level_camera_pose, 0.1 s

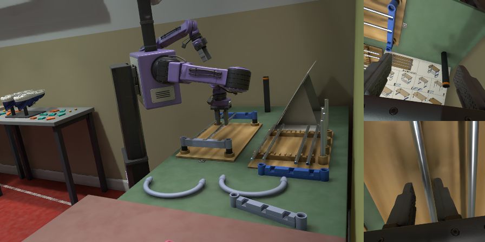R 148 462 1527, 1 100 0, -89 0 45, 30. L 129 171 1916, 37 92 -13, 32 0 95, 94. Base. Camera 543, -3 27 96, 99 12 0
R537615632501600500411500545030 L532543729537592487532500595094 B500500500

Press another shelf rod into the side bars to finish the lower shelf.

R545609627501600500411500545043
